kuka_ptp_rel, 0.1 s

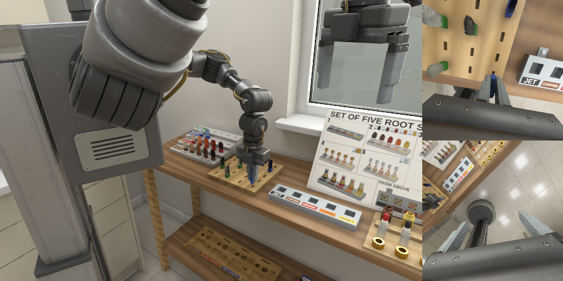R joints -30 140 51 117 -75 40 157, 431 -324 471, 0 0 -100, 0 -100 0, 110. L joints 80 8 -110 88 -69 -10 17, 481 70 60, 0 0 -100, 45 -89 0, 11. Torso joints 826. Base. Camera 54 -639 584, 33 85 -41, 92 -38 -6

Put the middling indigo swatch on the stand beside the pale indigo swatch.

R: PTP_REL {A1 -0.14, A2 -0.04, A3 -0.01, A4 0.08, A5 0.10, A6 -0.16, A7 0.10}
L: PTP_REL {A1 1.73, A2 1.85, A3 0.10, A4 2.66, A5 -0.49, A6 0.77, A7 -2.73}
L: GRIP(0.0)
SET_torso({t1 1.1})
